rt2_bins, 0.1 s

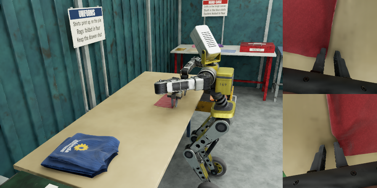R 281 -152 843, 5 5 -100, 100 0 5, 20. L 289 101 842, 5 -5 -100, -100 0 -5, 20. Base. Camera -182 1711 1620, 40 -84 -37, -91 -41 -5

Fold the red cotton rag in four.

0 127 128 132 130 130 128 202 127 128 132 126 130 128 205 128 128 128
